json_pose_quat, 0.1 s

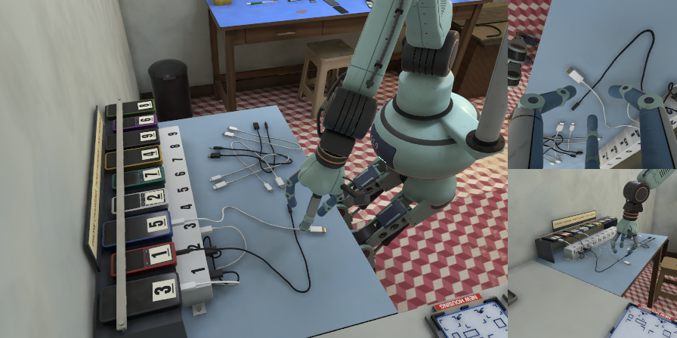R 420 333 70, 20 -4 -98, 98 4 20, 56, tips 0 -36 146, 31 18 146, -31 18 147. Base. Camera 659 833 672, -18 -73 -66, -97 24 0
{"arm": {"position": [0.420, 0.333, 0.070], "rotation": [0.086, 0.691, 0.716, 0.054], "gripper": 0.056, "thumb": [0.000, -0.036, 0.146], "index": [0.031, 0.018, 0.146], "middle": [-0.031, 0.018, 0.147]}, "base": [0.000, 0.000, 0.000]}

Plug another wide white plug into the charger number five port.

{"arm": {"position": [0.410, 0.331, 0.047], "rotation": [0.040, 0.774, 0.631, 0.029], "index": [0.032, 0.018, 0.146]}}
